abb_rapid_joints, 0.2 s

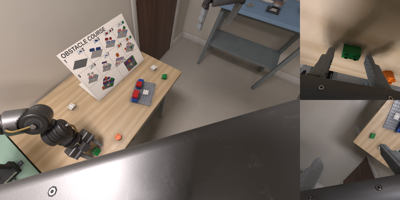R joints 132 43 -123 99 -84 28 139, 508 -378 392, 0 0 -100, 0 100 0, 110. L joints 66 46 -110 125 -55 -14 26, 262 213 22, -28 -28 -92, 72 -70 0, 58. Torso joints 868. Camera 113 -18 685, 46 -13 -88, -27 -96 0
T_ROB_R: MoveAbsJ [131.9,43.5,-122.7,99.4,-83.9,28.4,138.9], vmax, fine, tool0;
T_ROB_R: g_MoveTo 110.0;
T_ROB_L: MoveAbsJ [65.9,45.8,-109.9,124.8,-55.4,-14.1,25.6], vmax, fine, tool0;
T_ROB_L: g_MoveTo 57.5;
Set_torso [867.7];

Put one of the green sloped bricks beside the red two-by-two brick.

T_ROB_L: MoveAbsJ [65.9,45.8,-109.9,124.8,-55.5,-14.1,25.6], vmax, fine, tool0;
T_ROB_L: g_MoveTo 19.0;
